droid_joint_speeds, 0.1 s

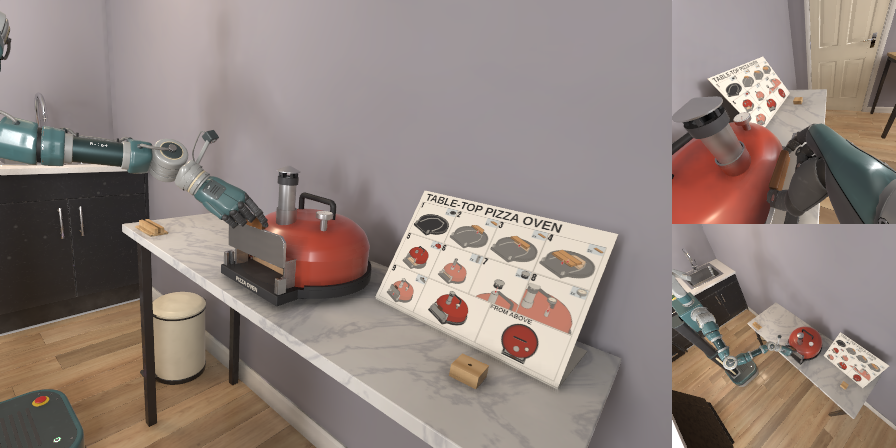R joints -22 53 20 89 11 -40 115, 460 -637 1041, 72 0 -70, 2 -100 2, 35, tips 14 13 124, 14 81 125, 6 45 63, -10 43 56, -22 42 51. Torso joints 906. Base. Camera -55 -1357 1284, 72 65 -26, 69 -72 9

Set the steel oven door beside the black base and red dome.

[0.01, -0.02, -0.01, -0.05, -0.01, 0.05, -0.01, 0.79, 0.000, 0.000, 0.000, 0.000, 0.000, 0.000, 0.000, 0.000, 0.000, 0.000, 0.000, 0.000, 0.000, 0.000, 0.000, 0.000, 0.000, 0.000, 0.00]
